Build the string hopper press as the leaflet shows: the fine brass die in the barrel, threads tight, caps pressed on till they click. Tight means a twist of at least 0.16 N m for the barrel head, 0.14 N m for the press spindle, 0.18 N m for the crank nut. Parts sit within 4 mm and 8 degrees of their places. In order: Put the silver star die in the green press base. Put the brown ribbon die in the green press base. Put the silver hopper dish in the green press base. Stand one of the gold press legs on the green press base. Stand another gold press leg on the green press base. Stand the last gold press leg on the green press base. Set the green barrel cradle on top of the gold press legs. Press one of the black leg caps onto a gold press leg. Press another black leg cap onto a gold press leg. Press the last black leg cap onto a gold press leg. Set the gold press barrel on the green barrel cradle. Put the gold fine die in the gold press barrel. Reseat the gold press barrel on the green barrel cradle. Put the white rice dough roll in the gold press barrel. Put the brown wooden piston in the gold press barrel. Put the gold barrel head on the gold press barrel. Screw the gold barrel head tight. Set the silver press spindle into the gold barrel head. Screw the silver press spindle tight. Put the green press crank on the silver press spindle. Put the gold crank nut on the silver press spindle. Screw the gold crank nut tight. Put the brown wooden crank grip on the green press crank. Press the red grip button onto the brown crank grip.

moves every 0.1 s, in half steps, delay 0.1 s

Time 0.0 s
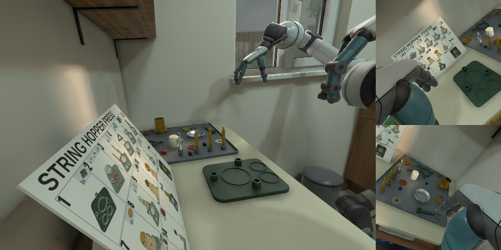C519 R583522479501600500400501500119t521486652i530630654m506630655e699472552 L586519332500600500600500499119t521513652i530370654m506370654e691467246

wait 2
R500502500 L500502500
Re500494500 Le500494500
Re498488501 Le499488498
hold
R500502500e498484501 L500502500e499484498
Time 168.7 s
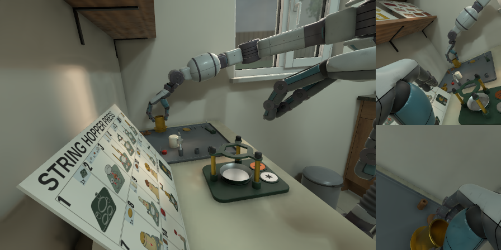C519 R455565483500600501400500492049t521523653i534592655m508592654e590482506 L549532311473590535554544428119t521514652i530370654m506370654e644442197

R549454428499490498500
R554456418499490498500e527476524
R555458414499488498500e524476521
R557458410499488498500e521478518
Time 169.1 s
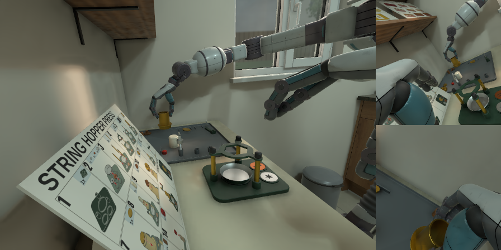C519 R466556467500600501401500485049t521523653i534592655m508592654e596478512 L549532311473590535554544429119t521514652i530370654m506370654e644442197

R558458409499488498500e518482514
R560458410499488498500e515484511
R560458410499488498500e512484508
R558458409499488498500e507486505
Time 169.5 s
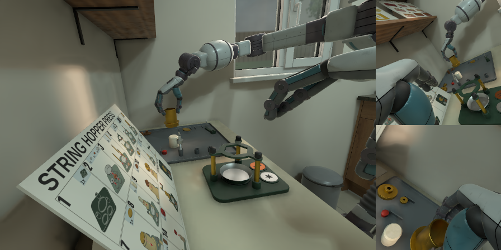C519 R478548448500600501403500477049t521523653i534592655m508592654e600474514 L549531311473590535554544428119t521514652i530370654m506370654e644442197

R557458410499488498500e501486502
R557462410499488498500e496488498
R558464409499488498500e495488497
R560470408500488497500e488490492
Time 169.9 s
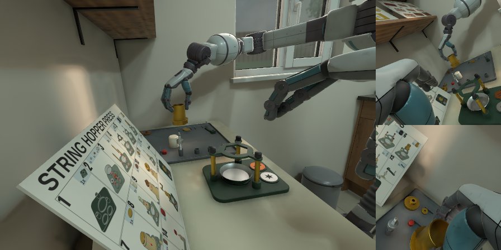C519 R490541429500600501405500468049t521523653i534592655m508592654e600472514 L549532311473590535554544428119t521514652i530370654m506370654e644442197

R559474406499488498500e485492489
R560484405499488498500e482494486
R562490403499488498500e477496483
R563492405500488500500e473498478
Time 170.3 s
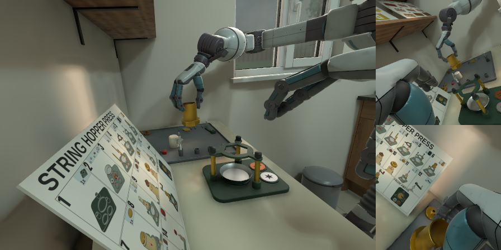C519 R502537410500600500408500461049t521523653i534592655m508592654e596470512 L549531311473590535554544428119t521514652i530370654m506370654e644442197

R563494405500488497500e469500477
R560486405499488498500e465496472
R561492406499488498500e462498469
R561494406500488500500e460498463
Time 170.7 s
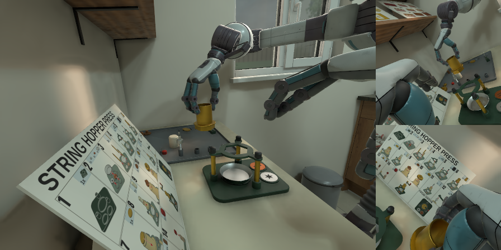C519 R515537390501600500412501453049t521523653i534592655m508592654e589471506 L549532311473590535554544428119t521514652i530370654m506370654e644442197

R557490407500488500500e457496460
R555498414499488498500e457498458
R552506423500490497500e460504461
R542504436500492500500e466504464
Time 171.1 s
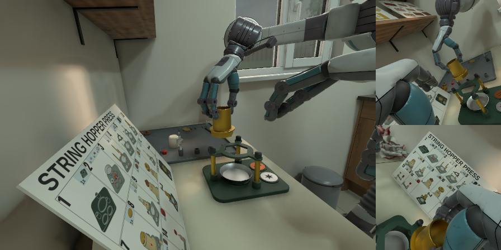C519 R527536372501600501416501446049t521523653i534592655m508592654e580471498 L549532310473590535554544428119t521514652i530370654m506370654e644442197

R536508447500494500500e471506467
R523520466499496498500e480514477
R513520481499496498500e490512485
R505516493e496510495
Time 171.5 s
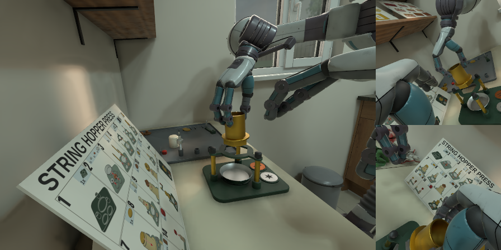C519 R532540364501600501418502443049t521523653i534592655m508592655e576473493 L549532310473590535554544428119t521514652i530370654m506370654e644442197

R502502499e500502500
R500496500498500501500e501498502
hold
R500496500
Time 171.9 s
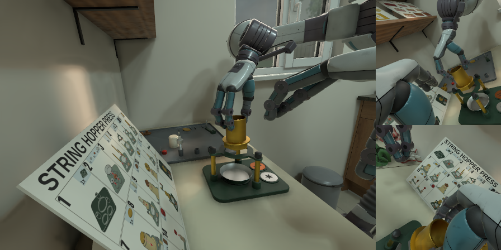C519 R532541364501600500418501443049t521523653i534592655m508592655e576473493 L549532311473590535554544428119t521514652i530370654m506370654e644442197

R501498502
R501500502503500503500
R503504500504502505500
R504506499502502506500
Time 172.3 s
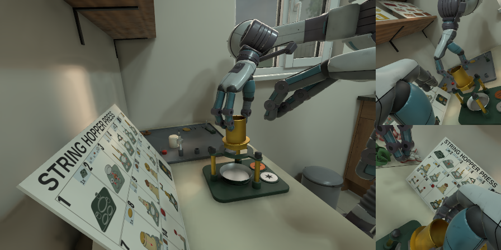C519 R532542364499600501418500443049t521523653i534592655m508592655e576474492 L549532311473590535554544428119t521514652i530370654m506370654e644442197

R506506500502502506500
R504502502
R503500500
R500502500
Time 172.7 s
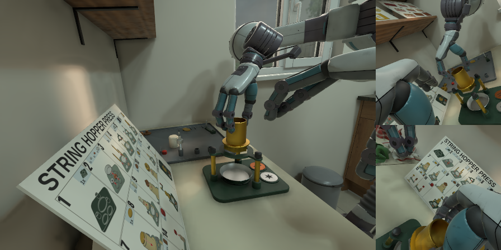C519 R533543364497600502417499444049t521523653i534592655m508592655e575475492 L549532311473590535554544428119t521514652i530370654m506370654e644442197

R500506500
R500508500
R500508500
R500508500
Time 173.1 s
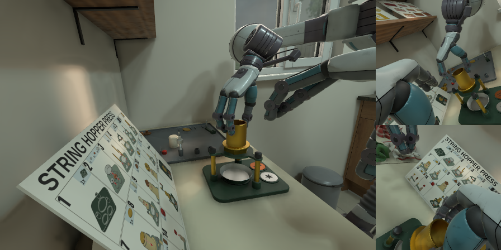C519 R533545364497600502417499444049t521523653i534592655m508592655e575476492 L549532311473590535554544428119t521514652i530370654m506370654e644442197

R500508500
R500508500
R500508500
R503508500
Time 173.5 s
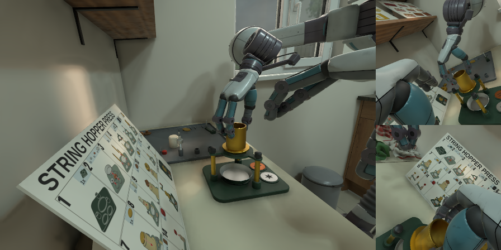C519 R533548364497600502417499444049t521523653i534592655m508592655e575478492 L549532311473590535554544428119t521514652i530370654m506370654e644442197

R503508500
hold
R500500500
hold
hold
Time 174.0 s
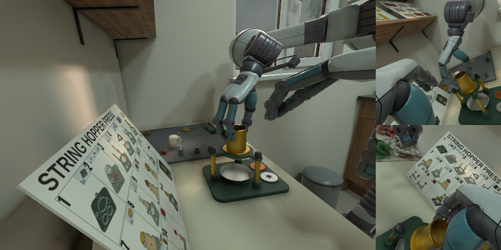C519 R533549364497600503417499444049t521523653i534592654m509592654e575479492 L549532311473590535554544428119t521514652i530370654m506370654e644442197

R500496500t504530493i498483496m501485495
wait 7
Rt503529494i498485497m500487496
R500500500t502514498i499493499m500493498
R500502500t500499500i499500500m500499500
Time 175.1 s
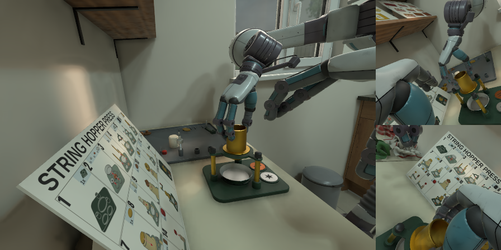C519 R533549364497600502417499444049t521522653i534592654m509592654e575479492 L549532311473590535554544428119t521514652i530370654m506370654e644442197

Ri500501500m500501500
hold
Rt501500500i500501500m500501500
Rt500499500i500501500m500501500
Rt500498500i500502500m500502500
Ri500502500m500502500
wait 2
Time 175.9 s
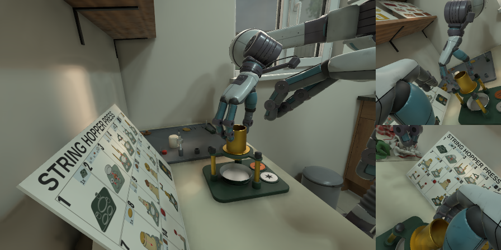C519 R533549364497600502417499444057t521518653i534596655m509596655e575479492 L549532311473590535554544429119t521514652i530370654m506370654e644442197

R500494500t500501500
R500486500
R500476500
R500468500t500501500
R500464500
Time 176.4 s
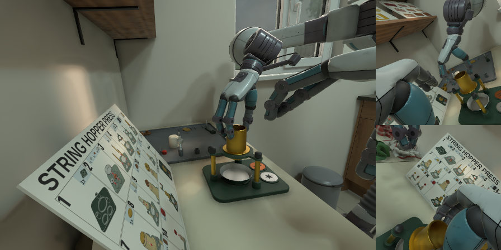C519 R533546364497600502417499444056t521519653i534596655m509596655e576477492 L549532311473590535554544428119t521514652i530370654m506370654e644442197

R500466500
R500478500
R500490500
hold
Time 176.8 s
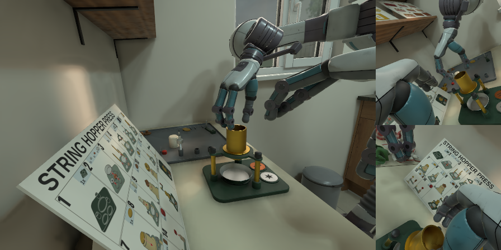C519 R533540364497600502417499444056t521520653i534596655m509596655e576475492 L549532311473590535554544428119t521514652i530370654m506370654e644442197

hold
hold
Rt500496501i499506501m499493497
Rt500485502i495517502m498478484
Rt500475500i494527500m498463462
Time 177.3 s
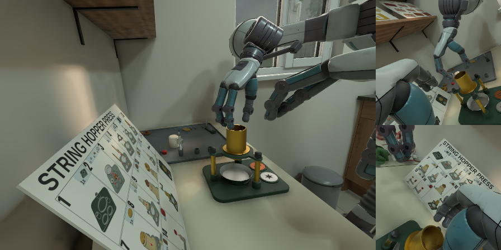C519 R533540364497600502417499444060t521515654i532603656m508587650e576474492 L549532311473590535554544428119t521514652i530370654m506370654e644442197

Rt500473498i491523498m500468451
Rt500480497i492516497m501482461
Ri494508498m501494479
Rm501497491
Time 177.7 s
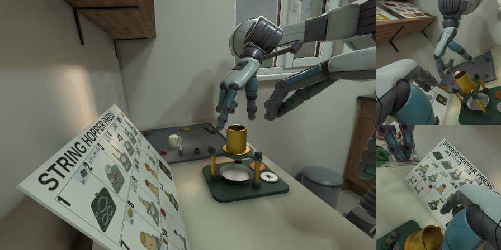C519 R533540364497600502417499444084t521487652i522628653m508555600e576474492 L549532311473590535554544428119t521514652i530370654m506370654e644442197

Rm500499493
R498498504500502500500t500502501i500499501
R495492518498508501500t500505501i500496501e509490511
R489484536498518501500t500509501i500493501
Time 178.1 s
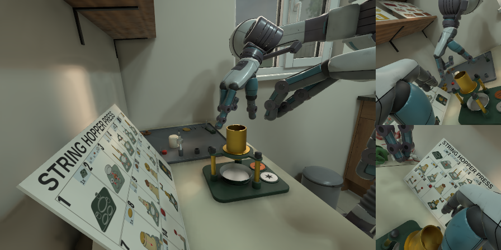C519 R532539366496600502416498446082t521488652i522627654m508554593e576474493 L549532310473590535554544429119t521514652i530370654m506370654e644442197

R484480554496526501500t500511501i500491501
R478482569496530501500t500512501i500490501
R475490581496534501500i500490500
R473498585496536501500i500489500e543500540
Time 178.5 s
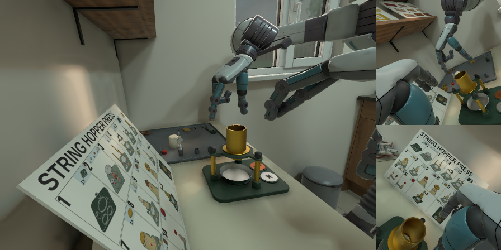C519 R528536379496600500406496465062t522502655i522614655m508554593e584474501 L549531311473590535554545429119t521514652i530370654m506370654e644442197

R473510585496538501500t500501498i500489499e541502538
R473520582497538503500t500504499i500490493e537508534
R475530581497538503500t500508500i501490488e535520528
R474532579496538501500t500509499i502491484e534518526
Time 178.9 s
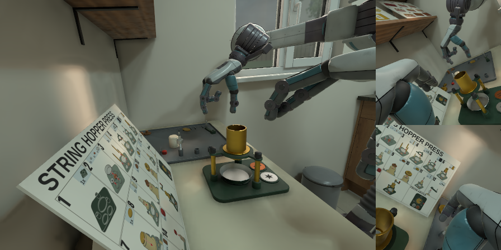C519 R523539396494600498401494492050t522506653i522599648m508554593e592476509 L549532310473590535554544429119t521514652i530370654m506370654e644442197

R474532579496538501500t500510493i501496492e531514523
R475534581497538503500t501511486i501496492e530514522
R474534579495538504500t502511482e527514519
R474534579497538503500t501506491i500499499
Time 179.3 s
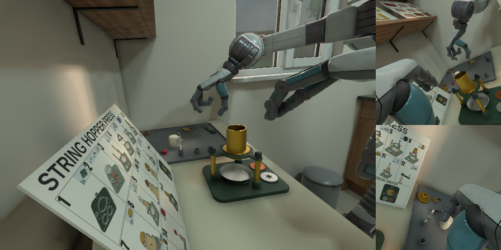C519 R517546413492600495402493520032t523521641i524592636m508554593e599478514 L549531311473590535554544429119t521514652i530370654m506370654e644442197

R475534578496536501500t500505501i501494498m500500498
R475532578496536501500t500499499i500500499m501500500
R475532581497538503500t500501499i500499500
R475534581497538503500t501500494i500503500m500500501e514510507
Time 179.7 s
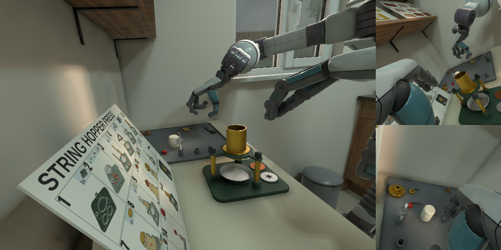C519 R511553430490599494411494545028t523523638i525591635m509554592e604482517 L549531311473590535554544429119t521514652i530370654m506370654e644442197

R475534578497538503500t501501496e511504506
R475534578496538501500e510508505
R475534578496538501500e507510505
R474532579495538504500e505510503
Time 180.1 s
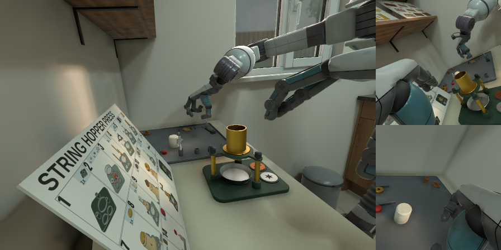C519 R506560446488599494427495568028t524525634i525592635m508554593e606483518 L549532310473590535554544429119t521514652i530370654m506370654e644442197

R474532579497536503500e503510500
R475532578497536503500e502510499
R475534578496538501500e497512497
R475534578496538501500e495512497
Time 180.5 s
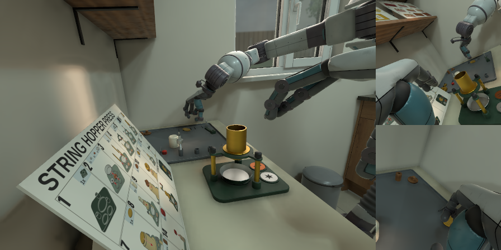C519 R501567463485599494448497585028t524525634i525592635m508554593e607486518 L549531311473590535554544428119t521514652i530370654m506370654e644442197

R474532579497538503500e492512494
R475532578497538503500e491512492
R477532576496536501500e489512491
R477534574496534501500e488514489
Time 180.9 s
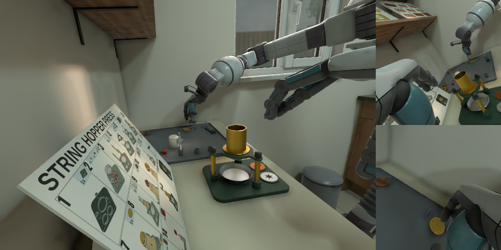C519 R495574479482598495473500596028t524525634i525592635m508554593e605488516 L549532311473590535554544428119t521514652i530370654m506370654e644442197

R479530564497532503500
R483530550497526503500
R489532533498518501500
R495528518501512502500
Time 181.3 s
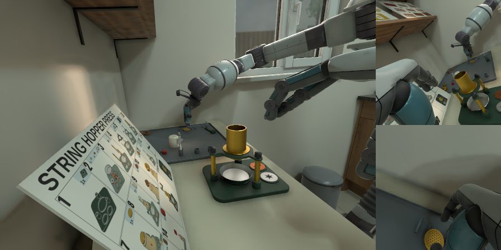C519 R492581490481598496491503600028t524525634i525592635m508554593e602491514 L549532311473590535554544428119t521514652i530370654m506370654e644442197

R497516505501506502500
hold
hold
hold
R500502500500500497500
